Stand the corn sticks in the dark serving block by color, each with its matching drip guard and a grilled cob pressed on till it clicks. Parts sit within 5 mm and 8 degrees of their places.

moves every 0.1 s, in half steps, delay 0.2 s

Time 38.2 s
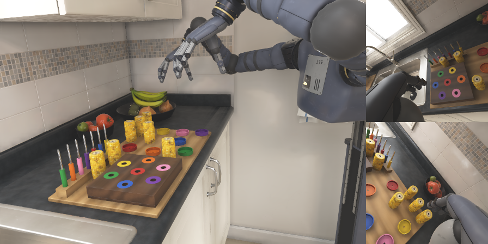C517 R491546544500600500400500491096t515488623i521606624m504606625r487607622l472604602e556541600 L509525443500600500600500508096t515512623i521394624m504394625r487393622l472396602e563502373

hold
B505500495
B518500482
R496502502 B534499466
B544498455
L483506507 B546498453
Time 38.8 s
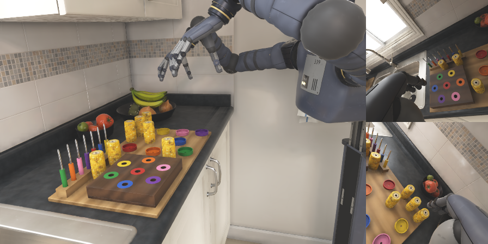C517 R488544550499600500400499497096t515488623i521606624m504606625r487607622l472604602e554541604 L502524448499600500600501503096t515512623i521394624m504394625r487393622l472396602e549502376

B540498461
B527499474
B511500490
R518490491 L520494490
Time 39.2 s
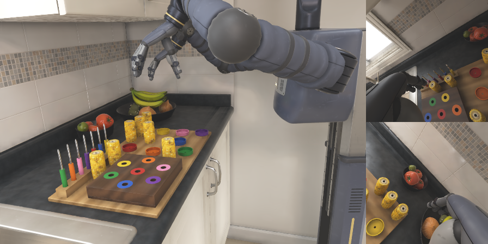C517 R476547569501600500400501509096t515488623i521606624m504606625r487607622l472604602e552541612 L477526466501600500600499491096t515512623i521394624m504394625r487393622l472396602e519502387

L520494490
hold
hold
hold
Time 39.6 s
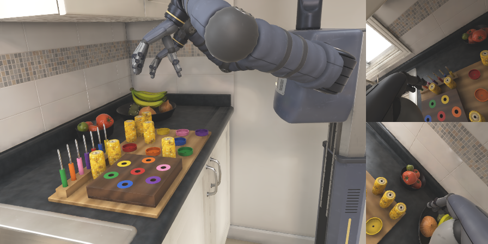C517 R480545567499600500400499509096t515488623i521606624m504606625r487607622l472604602e552541612 L481524464499600500600501491096t515512623i521394624m504394625r487393622l472396602e519502387

hold
hold
hold
hold
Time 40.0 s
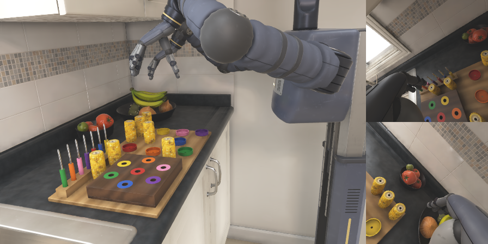C517 R477546568500600500400500509096t515488623i521606624m504606625r487607622l472604602e552541612 L478525465500600500600500491096t515512623i521394624m504394625r487393622l472396602e519502387

hold
Rr500498500
Ri501500500m501500500r500475500l501490505
Ri502500500m502500500r501445484l504460505
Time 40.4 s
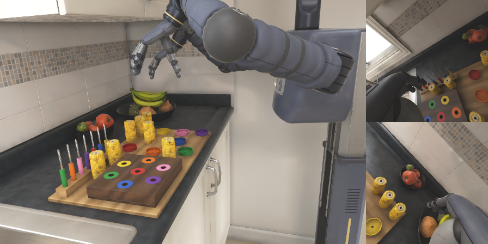C517 R478546568500600500400500509096t515488623i521606624m504606625r487606622l472604602e552541612 L479525465500600500600500491096t515512623i521394624m504394625r487393622l472396602e519502387

Ri502500500r502441459l507438483
Rr502462446l506448457
Rr501488462l503476456
Rr501499484l500498474
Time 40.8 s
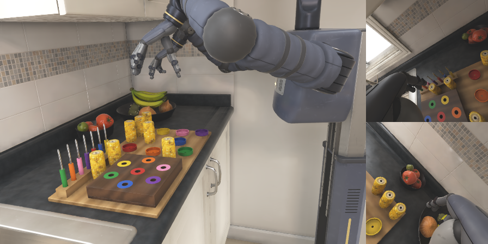C517 R478545567500600500400500509096t515488623i523605624m506606625r489545593l477549598e552541612 L479525465500600500600500491096t515512623i521394624m504394625r487393622l472396602e519502387

Rl500501491
Rr500500499l500501497
Rr500500499l501500498 Li499500500m500508500r500502501
Li497500500m500530494r500525500l501510505
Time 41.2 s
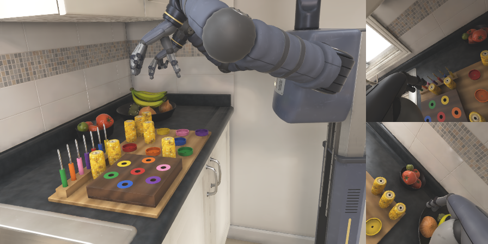C517 R478546568500600500400500509096t515488623i523606624m506606625r490540567l478539561e552541612 L479525465500600500600500491096t515512623i521394624m504394625r487393622l472396602e519502387

Li495500500m501553474r501555484l504540505
Li495500500m502551453r502559458l507562483
Lm502530457r502538446l506552457
Lm501509475r501513462l503524456
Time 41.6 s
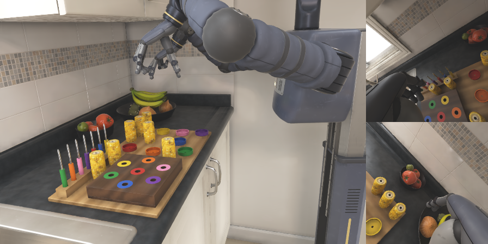C517 R478546568500600500400500509096t515488623i523606624m506606625r490540566l479539560e552541612 L479525465500600500600500491076t515512623i516395624m505447599r488448605l476438606e519502387

Lr501501485l500502474
Lr500499497l500499493
Lr500500498l501500498
L496504499500502500500t500494502i500512502l501500498
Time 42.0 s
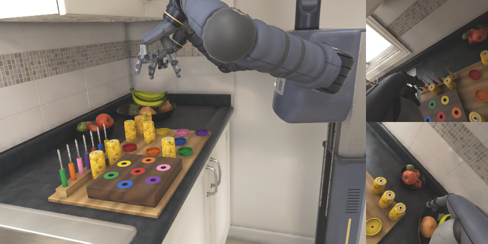C517 R478546568500600500400500509096t515488623i523606624m506606625r490540566l479539560e552541612 L479525465500600500600500491072t515512623i515395624m506456575r490460568l478461562e519502387

L483512499500504500500t500488501i500517498
L463526496501510502500t500489501i500515496
L442542494501518502500t500489499i500512487l500500499
L426554490502526501500t500491495i501512485
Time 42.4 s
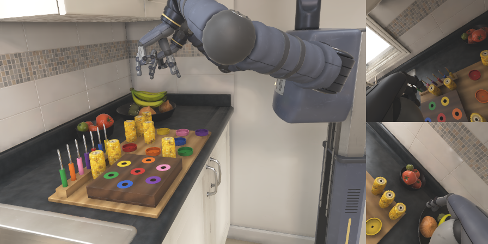C517 R478546568500600500400500509096t515488623i523606624m506606625r490540566l479539560e552541612 L475528464500600500599500487053t515502625i515412623m506456575r490460566l479461560e519505386

L420558490503534503500t500489488i501511488
L423556491504536505500t500489484i501510495
L425554492504536507500t500490487i501509499e496540495
L427552492504538505500t501489493i501512500e496536499
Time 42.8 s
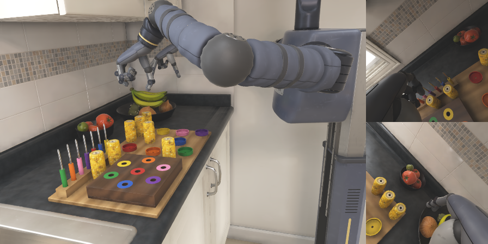C517 R478546567500600500400500509096t515488623i523606624m506606625r490540566l479539560e552541612 L458540462499600502593502464032t516488614i516426608m506456575r490460566l479461560e518515384

L429550491504538505500t501490497i500505500
L427552492504536505500t502489499i501505500
L425554492504536505500t501492500
L423556493502536506500t501494500
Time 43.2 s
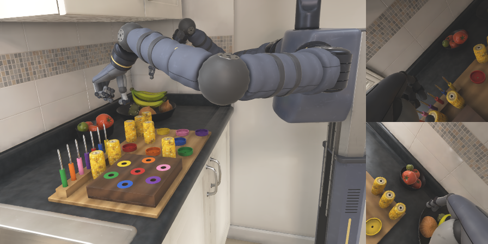C517 R478546568500600500400500509096t515488623i523606624m506606625r490540566l479539560e552541612 L444550461496600504581505442016t517477607i517435608m506457574r490460566l479461560e516521385

L421556491502532506500t499502499i500504498m500500499
L429550493502526506500t500503500i500501500m501500500
L448538494501516504500t500500499i500502499m501500500
L468522497501508502500t501493497i501506497m500500498r500499498l500499498
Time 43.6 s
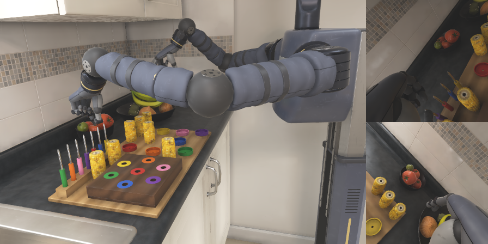C517 R478546568500600500400500509096t515488623i523606624m506606625r490540566l479539560e552541612 L425564459495600508562509422010t517473606i518438607m506457574r490460566l479461560e509531398

L487508498501504502500t500496500i500499500m499500500r500500501l501500500
Lt500496499i500502499m499500499r500500499l500500499
Lt500501502i499496502m500500502r500500501l500500501
Lm500500501
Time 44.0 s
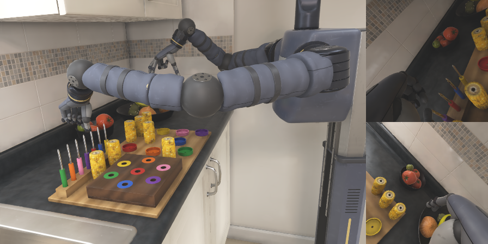C517 R478546568500600500400500509096t515488623i523606624m506606625r490540566l479539560e552541612 L421567459494599508559510420004t518468605i518440606m506457573r490460565l479461559e507533403

L498504499
L491516498
L489528499
L491538498
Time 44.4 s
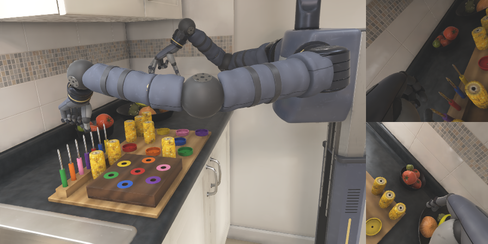C517 R478546568500600500400500509096t515488623i523606624m506606625r490540566l479539560e552541612 L420568458494599508559510420006t518469606i518438608m506457574r490460566l478461560e507533403

L496542499
L498536499
L500524500
L500510500
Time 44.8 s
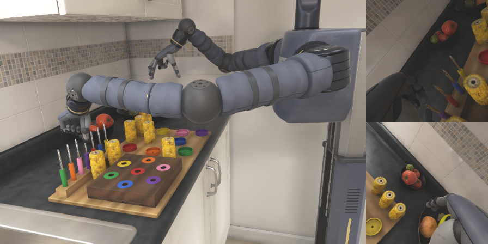C517 R478546568500600500400500509096t515488623i523606624m506606625r490540566l479539560e552541612 L419577458494599508559510420006t518469607i518438608m506457574r490460566l478461560e507537405

hold
hold
Lt500495500i501505500
hold
hold
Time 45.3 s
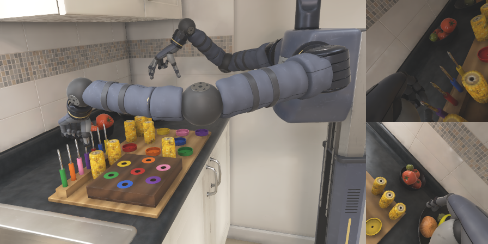C517 R478546568500600500400500509096t515488623i523606624m506606625r490540566l479539560e552541612 L419578458494599508559510420005t518468607i518438608m506457574r490460566l478461560e507538405

Li500505500
Lt500499500i500505500
Lt500499500i500505500
Lt500502499i500501499
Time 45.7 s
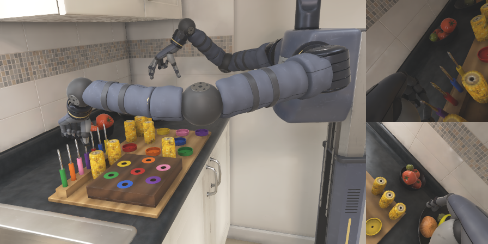C517 R478546568500600500400500509096t515488623i523606624m506606625r490540566l479539560e552541612 L419578458494599508559510420000t518464607i519444608m506457574r490460566l478461560e507538405

Lt500499498i500502498m500500499r500500499l501500499
L500494500t500498498m500500497r500500497l501500497
L500480500t500496499i500503499e499480496
L500462500m500500497r500500497e499474496
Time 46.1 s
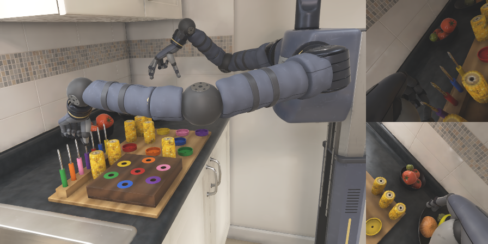C517 R478546568500600500400500509096t515488623i523606624m506606625r490540566l479539560e552541612 L419578458494599508559510420000t518464606i519446607m506457573r490460565l479461559e507538405

L502444499m500500497r500500497l500500498
L504430499500498500500t501497499i501503499m500500497l500500498
L509414495498496501500t501496498m500500497r500500497l500499498
L523412487498492501500i501504498m500500497r500499498l501499498
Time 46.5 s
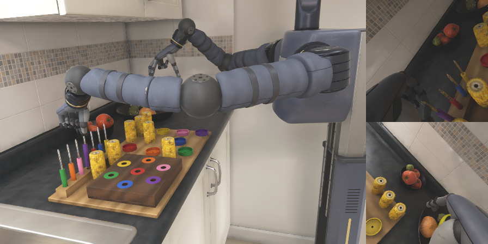C517 R478546568500600500400500509096t515488623i523606624m506606625r490540566l479539560e552541612 L419566458494599508560510420000t517463606i519446608m506457569r490460561l479460555e506531404

L552432473500484500500m500500497r500499498l501499498
L577460455500476500500e553484393
L589482448500470500500m500499498r500499499l500499499e564488390
L593494448500468500500e568494402
